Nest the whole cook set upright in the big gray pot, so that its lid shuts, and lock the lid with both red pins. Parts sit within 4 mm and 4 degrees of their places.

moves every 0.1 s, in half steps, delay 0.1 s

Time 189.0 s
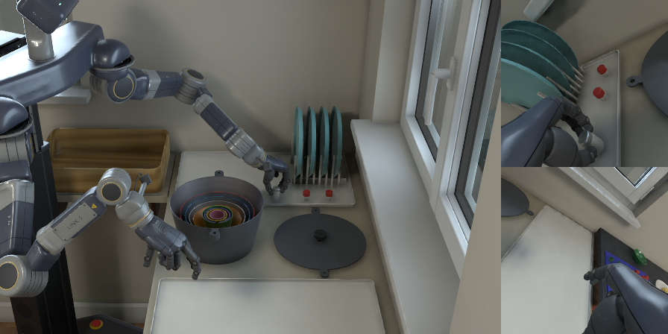C531 R459751562500600500597500474096t515487623i524606624m506606625r490540566l479539560e376750551 L523790704504600508416507446019t515471624i524437625m505437625r490457556l478458551e455724750

Lt500496499i499502499m500502499
Lt500501500i500499500m500499500
Lt500502500i500498500m499498500
Lt500503500i500496500m500496500
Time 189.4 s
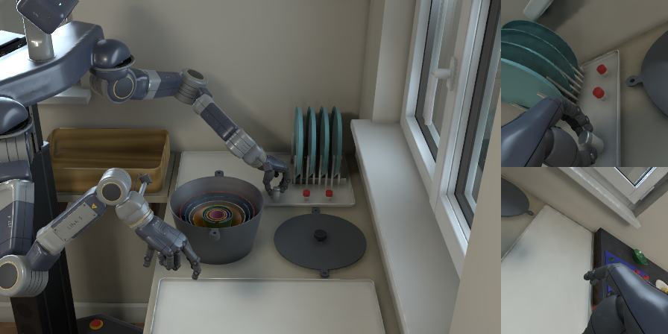C531 R459751562500600500597500474096t515487623i524606624m506606625r490540566l479539560e376750551 L523790704503600508416507446022t515473624i524437625m506436625r490457556l478458551e455724750

Lt500504500i500495500m500495500
Lt500504500i500493500m500493500r500502504l501502502
Lt500503500m500495500r500501503l501503503
Lm501497500r500502507l500502505
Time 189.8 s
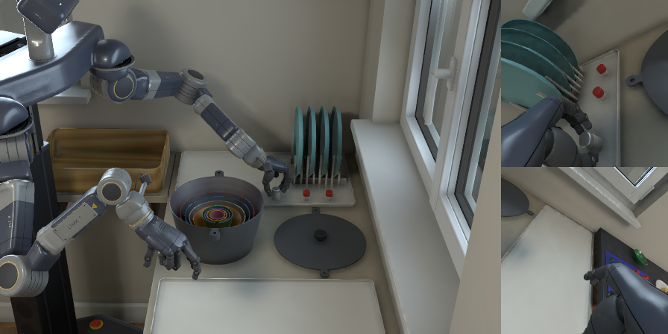C531 R459751562500600500597500474096t515487623i524606624m506606625r490540566l479539560e376750551 L523790704503600508416507446034t515477624i524429625m505429625r490459559l479460553e455724750

Lr500500504
L498494501r500500504l501500503
L497470499r500500502l501500502
L496446498r500500502e509470506
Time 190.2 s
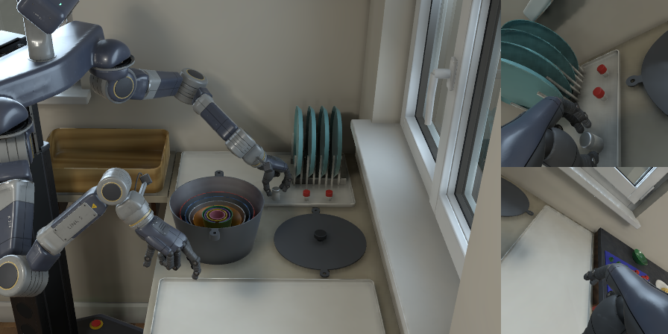C531 R459751562500600500597500474096t515487623i524606624m506606625r490540566l479539560e376750551 L523789705503600508416507446035t515478624i524428625m506428625r490459563l479461557e455724750

L498440497r500500502l500500502
L498450497
L496470498r500501501
hold
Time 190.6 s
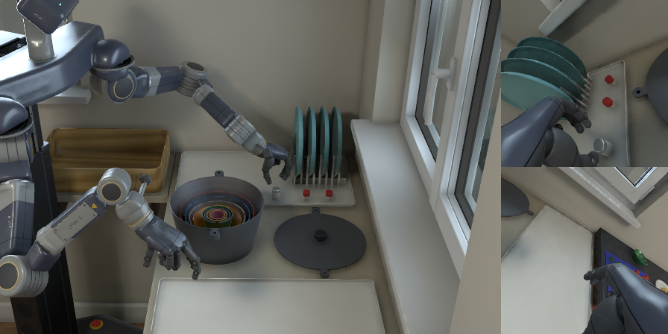C531 R459751562500600500597500474096t515487623i524606624m506606625r490540566l479539560e376750551 L523778704503600508416507446035t515478624i524428625m506428625r490459566l478461559e456718751

hold
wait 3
L498500501500502500500
L499500503497508499500
L499502503496516501500
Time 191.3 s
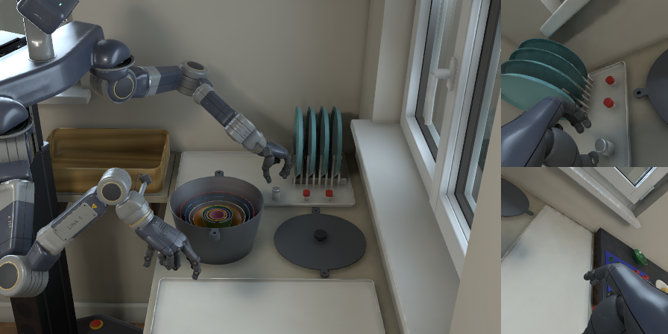C531 R459751562500600500597500474096t515487623i524606624m506606625r490540566l479539560e376750551 L523778704503600508415507447035t515478624i524428625m506428625r490460566l478461559e455718752

L499504503496522501500
L499504506493524500500
L499502506493520500500
L499502503496516501500e486494512
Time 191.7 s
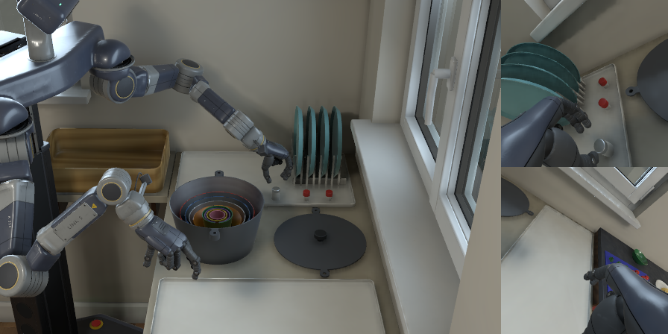C531 R459751562500600500597500474096t515487623i524606624m506606625r490540566l479539560e376750551 L523779705504600503408504461035t515478624i524428625m506428625r490460566l478461559e449718757

hold
hold
hold
hold
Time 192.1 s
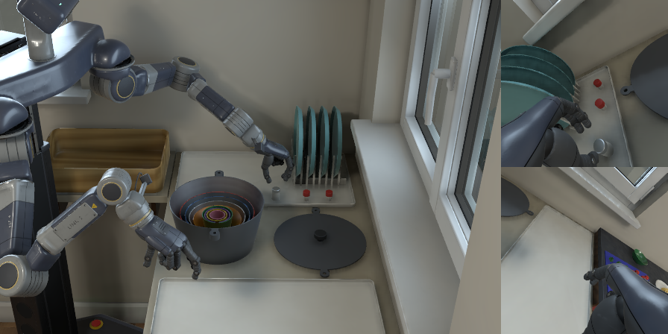C531 R459751562500600500597500474096t515487623i524606624m506606625r490540566l479539560e376750551 L523779705503600501406504465035t515478624i524428625m506428625r490460566l478461559e449717758

hold
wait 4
L496512498
L495524496
L496528498
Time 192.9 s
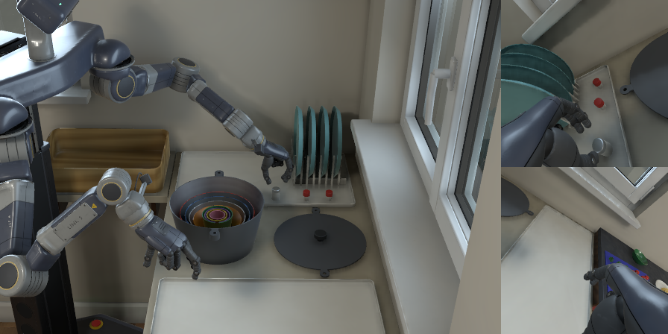C531 R459751562500600500597500474096t515487623i524606624m506606625r490540566l479539560e376750551 L523782704503600501406504465035t515478624i524428625m506428625r490460566l478461559e448719757

L497524499t500496500i499503500m500504500
L497522499t500495500i499504500m500505500e502506496
L497520499t500495500m500505500
L498512501t500496500i500504500m500505500
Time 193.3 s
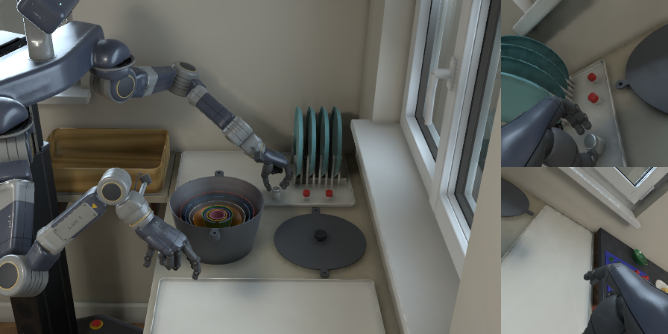C531 R459751562500600500597500474096t515487623i524606624m506606625r490540566l479539560e376750551 L523787704503600501406504465027t515474624i523432625m506433625r490460566l478461559e448721756

Lt500496500m500505500
Lt500496500i500503500m500505500
Lt500496500i500503500m500505500
Lt500501500i500504501m500500499
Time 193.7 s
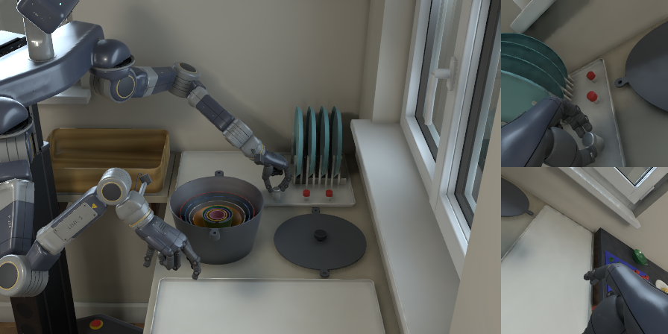C531 R459751562500600500597500474096t515487623i524606624m506606625r490540566l479539560e376750551 L523788704503600501406504465019t515470625i523436625m506437626r490460566l478461559e448721756

Lm500499500
Li500505500
Lt500495499i500502499m500502500
Lt501491498i500502499m500504499r500500498l501499498
